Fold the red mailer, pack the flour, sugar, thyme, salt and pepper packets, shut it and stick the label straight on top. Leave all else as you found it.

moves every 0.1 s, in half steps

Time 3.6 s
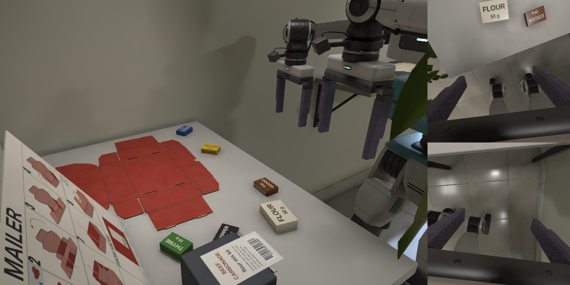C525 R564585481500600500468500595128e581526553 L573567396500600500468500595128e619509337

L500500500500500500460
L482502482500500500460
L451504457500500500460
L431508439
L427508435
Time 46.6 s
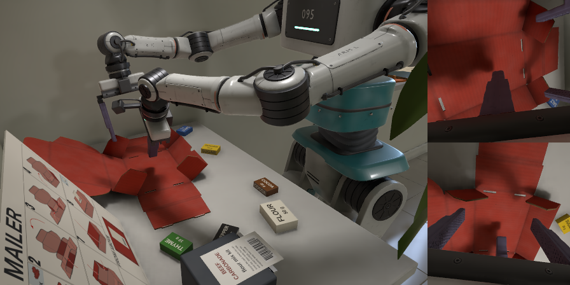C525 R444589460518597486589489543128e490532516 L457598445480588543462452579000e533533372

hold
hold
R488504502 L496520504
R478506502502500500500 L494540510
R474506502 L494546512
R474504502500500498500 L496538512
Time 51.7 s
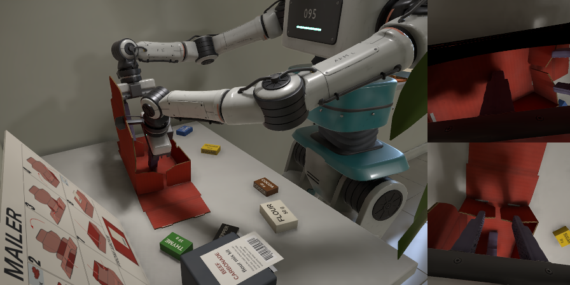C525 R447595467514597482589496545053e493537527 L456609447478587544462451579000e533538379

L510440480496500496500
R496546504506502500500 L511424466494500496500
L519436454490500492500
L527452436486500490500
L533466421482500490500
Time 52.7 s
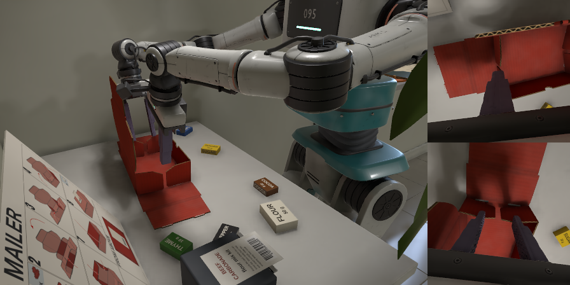C525 R447595467513598482589496545053e493537527 L472587415488597521457476587000e539521353

L539516409482502488500
L537526411484502490500
L535536417484500490500
L531544426486500490500
L525544438488500492500
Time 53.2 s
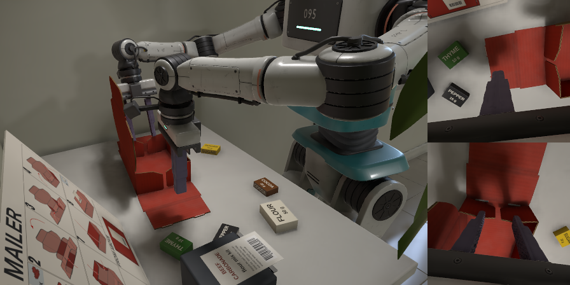C525 R447595467513598482589496545053e493537527 L485594389497600505456495590000e547520343

L515534458492500494500
L506522478494500496500
L500512490
hold
hold
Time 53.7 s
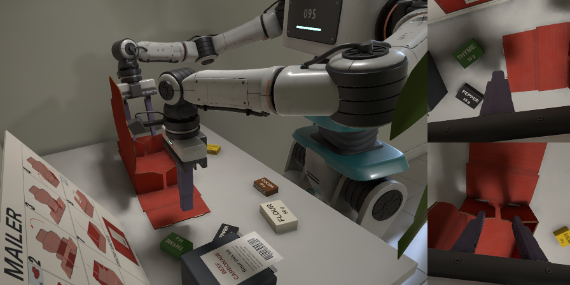C525 R447595467513598482589496545053e493537527 L488599383499600500456500590000e549521341

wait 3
L490506500
L488508500
hold
L494506500
hold
hold
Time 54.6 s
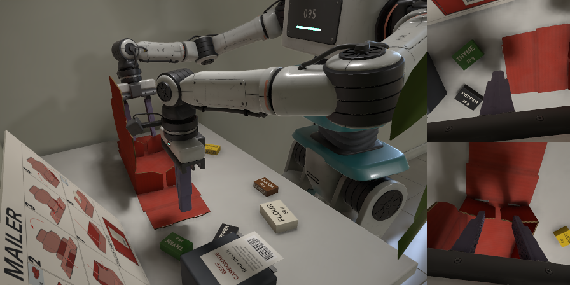C525 R447595467513598482589496545053e494537527 L487599383500600500456500590000e549522342

L494534498
L494562496
L494560496
L494540500
L492522506
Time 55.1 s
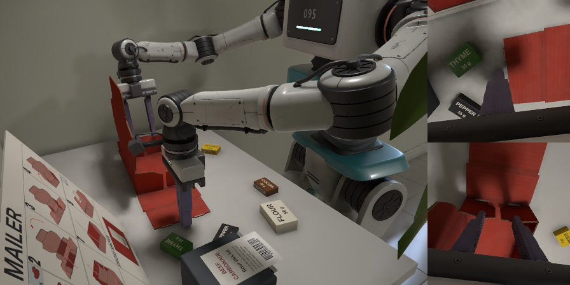C525 R447595467513598482589496545053e493537527 L487610382500600500456500590000e548526343

L490514512
L488508514
L488504514502500500500
L490492510506500502500
L488478510512500504500
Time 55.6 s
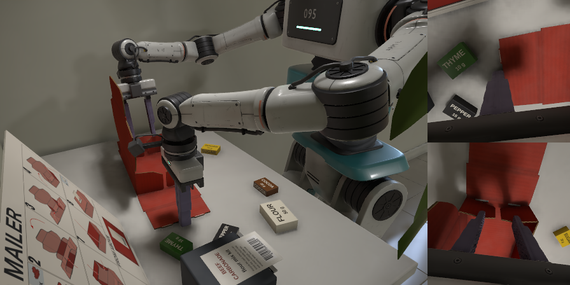C525 R447595467513598482589496545053e493537527 L486610384499600501456499590000e548527344

L486466514514500506500
L486466520514500506500
L484470524514500506500
L480476532514500506524
L479486536514500508500
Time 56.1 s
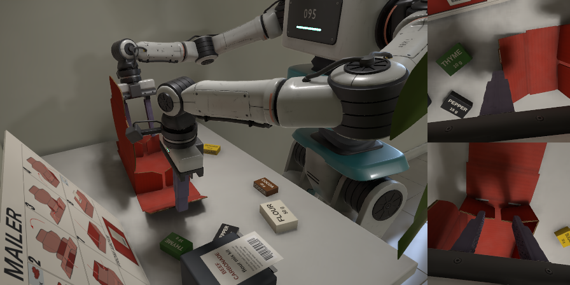C525 R446595466513598482589496545053e493537527 L485601387495599511456488589000e550525341

L477492538514500508500
L482500530512502504500
hold
L494508506502500500500
hold
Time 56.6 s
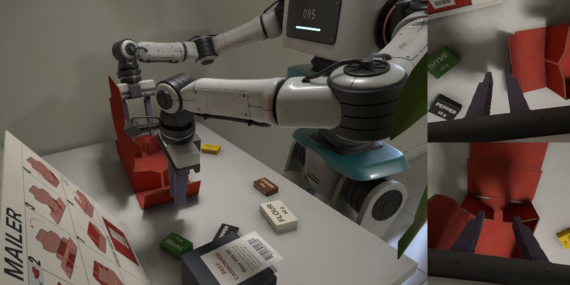C525 R445595467511598482590498544055e494538528 L482600392491598518457480588024e550526341

L496504502
hold
hold
L484506528
R506542508 L473510548500498500500
R506540508 L477520538
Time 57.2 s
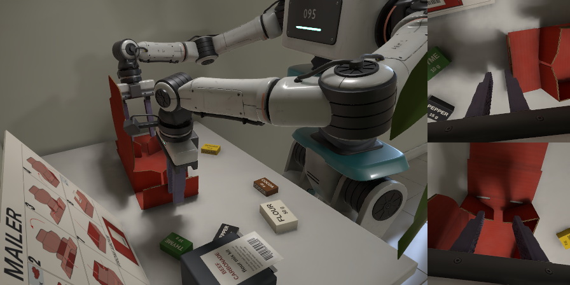C525 R445595467511598482590498544054e494538528 L480600397491598518457480588024e547526344

R506538508 L488528512
R506536506 L496532498
L498532498
L494522504
R506534506 L492510510
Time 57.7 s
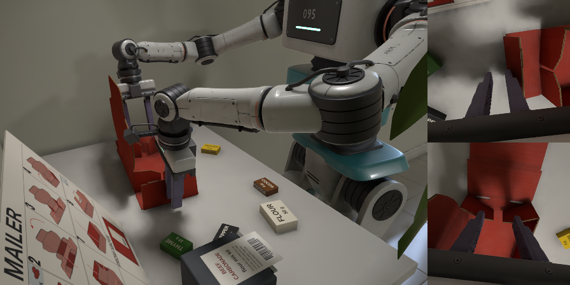C525 R445595467511598482590498544055e494537528 L479606399491598518456480588023e547529346

L490494512
L492480510
L490470512
L488470516502500500504
L486470518
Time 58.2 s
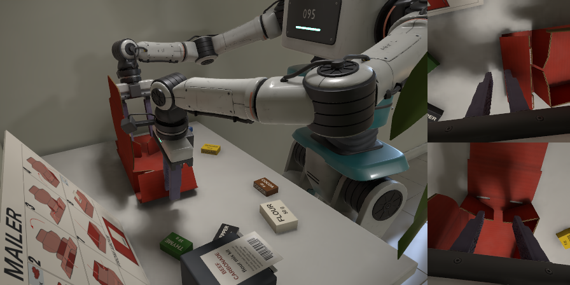C525 R445595467511598482590498544055e494537528 L478601401491598518456480588023e545526347

L486472518504500502518
L486476518508500504500
L488480516510500504515
L486484518512500506500
L484490522512500506504
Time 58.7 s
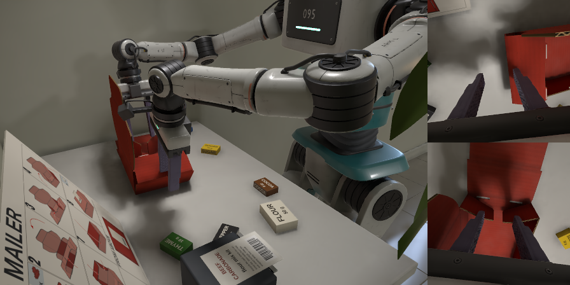C525 R445595467511598482590498544055e494537528 L475594406488596525457472586056e545525347

L482496524512498506500
L480502530512498506500
L479510532508500504500
L479518534504500502496
L480518530502500502500
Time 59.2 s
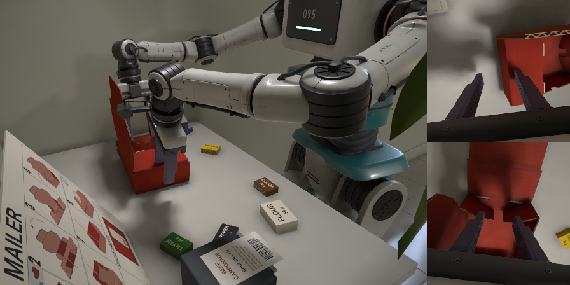C525 R445595467511598482590498544055e494537528 L471593413484593533458463583060e543528349

L484518522500500500486
L486516520
L488520516494498496488
L486518518490498494500
L488520514486500490495
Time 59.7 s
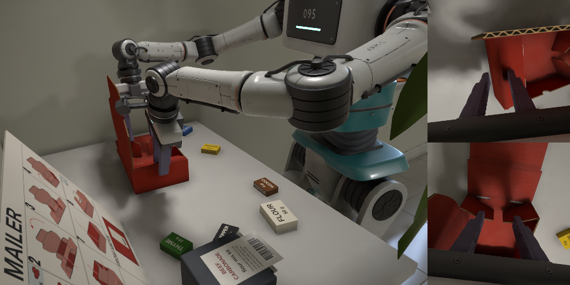C525 R445595467511598482590498544055e494537528 L468594420484593532458464584035e539528355

L490520514478500488500
L492522510472500484500
L494526506468500483500
L498528502468498485500
L502528502470498496500
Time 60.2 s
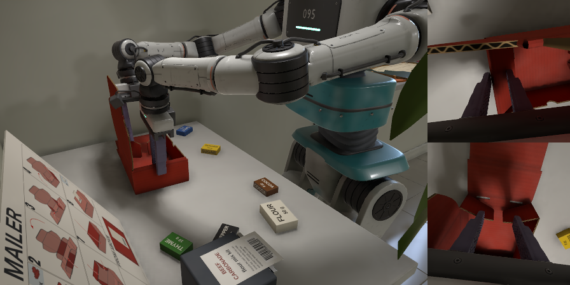C525 R445595467511598482590498544055e494537528 L466598423495600509455490589030e530523374

L506528504472498510500
L510532506474500524500
L512532506478500532500
L514530506481500536500
L514524506483500534478
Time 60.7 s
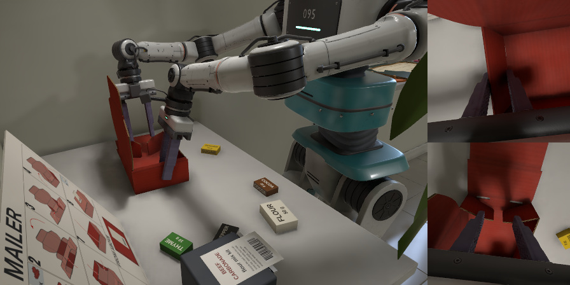C525 R445595467511598482590498544055e494537528 L469604425472595486455500589030e529523374

L512514496488500522500
L512510488494500510500
L508506490
hold
L502504500
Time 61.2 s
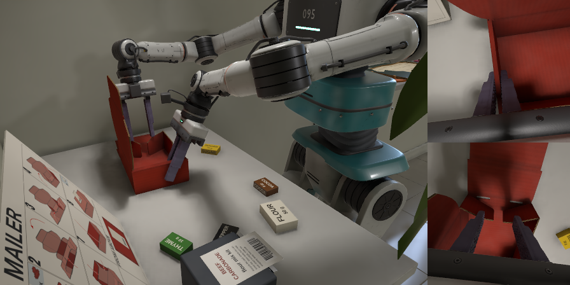C525 R445595467511598482590498544055e494537528 L471605423460590481456499590009e530523372

L502504500500498498497
L500502500
hold
hold
hold
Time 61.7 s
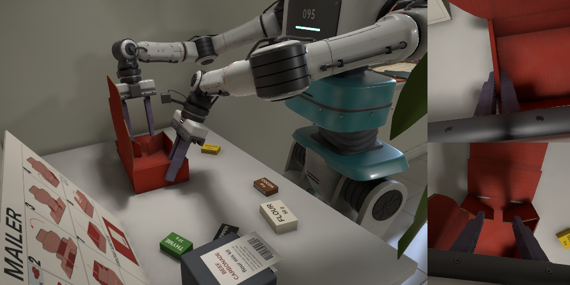C525 R445595467511598482589498545055e494537528 L471605423460590480455500589008e530523372

R500532508506500496500 L500502500
R492530510504498498497 L500504500
R488524518
R484520524504502500500
R484512526502504502500
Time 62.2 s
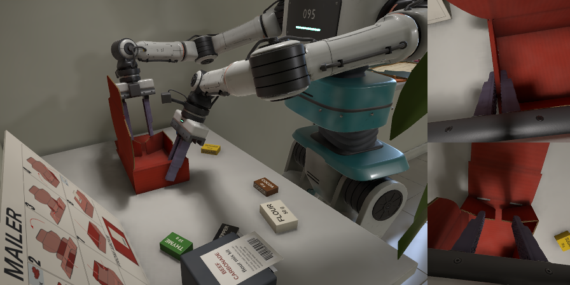C525 R444595469511598482589499546051e494537529 L472605423460590480455500589008e530523372

R488500518500502504500
R498478498498492504500
R508456476494480506460
R515450458488468508460
R519460446484458508469e498502488
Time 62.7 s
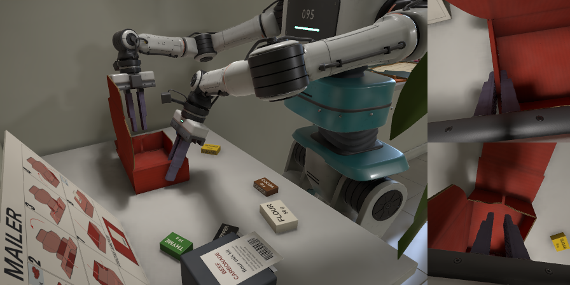C525 R445587466508597478582506557012e493535531 L471605423460590480455500589008e530523372

R523472434480450510500
R527482430478446512500
R529492430476444512500
R531502430476444512500
R529508430478444512500
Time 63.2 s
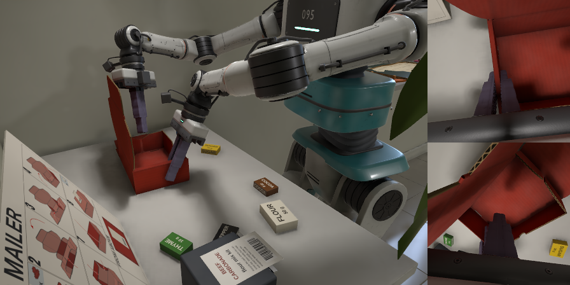C525 R452583447512592463542529586000e493538526 L471605423460590480455500589008e530523372

R529508430478444512500
R531508432478446510500
R529510432476446512500
R529512434478446512500
R527514440480450512500
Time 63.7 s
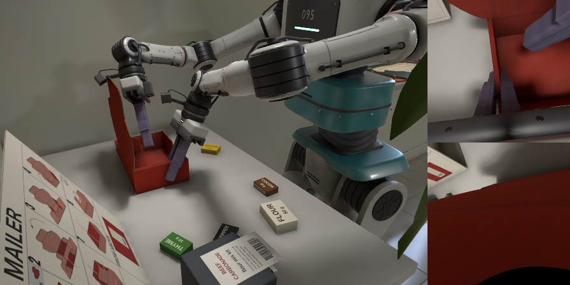C525 R459585430523586455496547588000e493540515 L471605423460590480455500589008e530523372

R523516450482460510500
R517520464486470506500
R510524478492480504500
R504524490496490502500
R502520498
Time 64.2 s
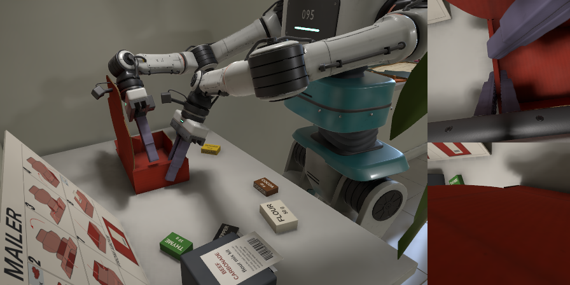C525 R464590420532582453467556576000e493542507 L471605423460590480455500589008e530523372

R500514498
R500514498
R498522500
R498530500
R498540500
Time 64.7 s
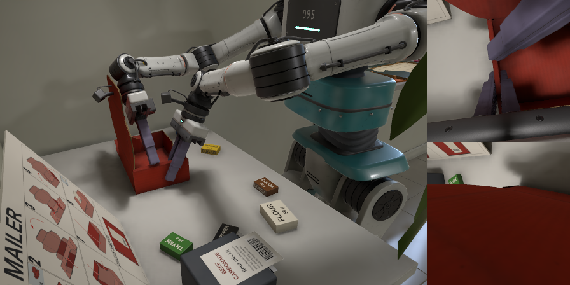C525 R465592420532581451467558574000e494543507 L471605423460590480455499589008e530523372

R498548500 L498506498
R498554502
R498562502 L498508500
R498566502
R498568502
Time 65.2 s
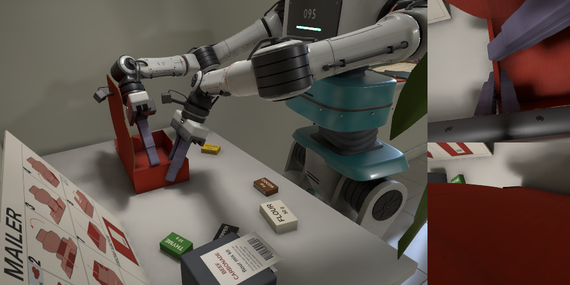C525 R465592419532580449466560572000e494544507 L471605423460590481455499589008e530523371

hold
R498568502512502500500
hold
hold
R494506496500500498510 L494506498500500498500
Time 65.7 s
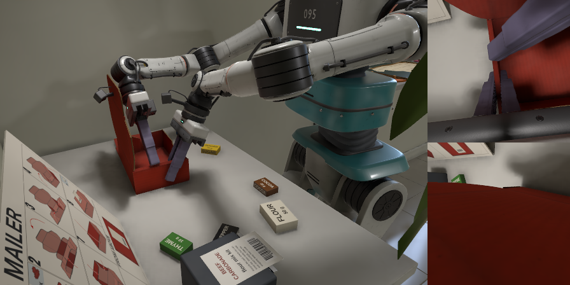C525 R465592419532579448466561572000e494544508 L471605423460590481455498589008e530523371

R494506496500500498505
R496508494
R498516504506502502500
hold
hold
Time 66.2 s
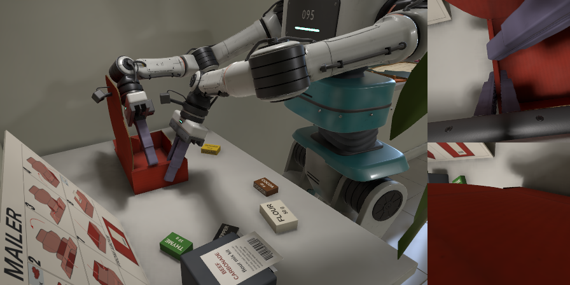C525 R464592419532579448466561571000e494544508 L471605423460590481455499589008e530523372

R502516504510502500500 L504506500
R502524508518504502500 L510506500500502496500
R502528510
R500532510510502500500 L508506500500500496505
R500538510
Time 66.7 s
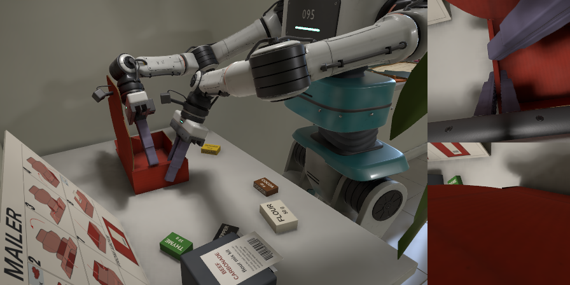C525 R464592419530582452466557575000e494542507 L471605423460590480455500589008e530523371

R500546508
R500554508
R500560508
R500564510 L496504496500500498497
R500568510
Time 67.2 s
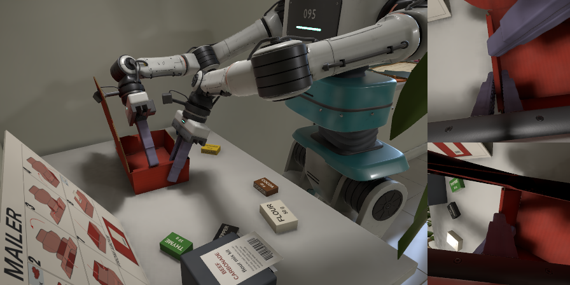C525 R464592419530581450466559573000e494543507 L473605423461590481455500589013e530523372

R500570512
hold
hold
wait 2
L496504496500500498497
hold
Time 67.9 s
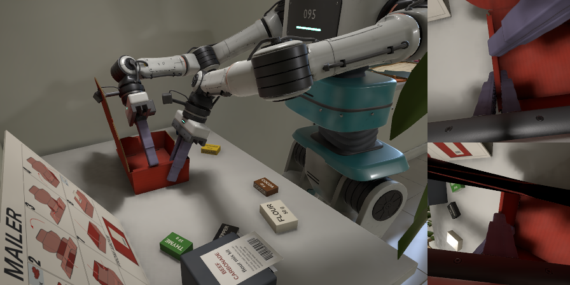C525 R464592419530580449466559573000e494543508 L473605423461590481455499590009e530523371

R500570510 L496502496
hold
hold
R500554510
R500540510
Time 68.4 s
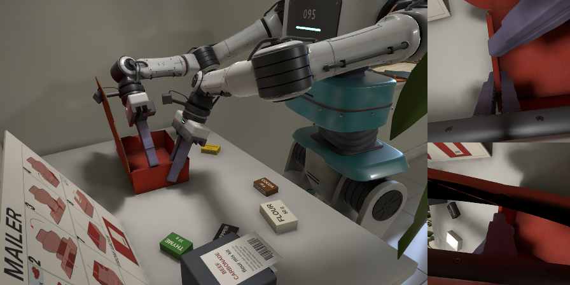C525 R464592419531581449466559573000e494543507 L473605423461590482456499590009e530523371

R500526508
R500516508
R502514506
R502512504
R502510504
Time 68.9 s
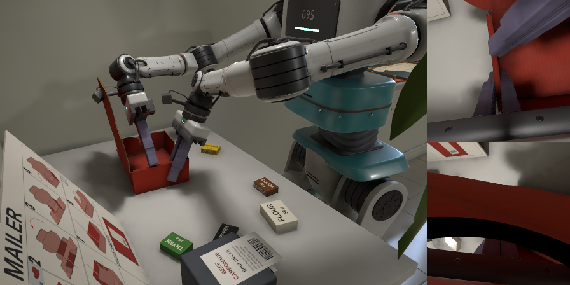C525 R464592420530583453467556576000e493542507 L473605423461590481456500590009e530523371

R502512504 L496502496500498500496
R502520504 L496502496500498500508
R502532506 L496504496
R502540506 L496506496
R502548506 L496510496
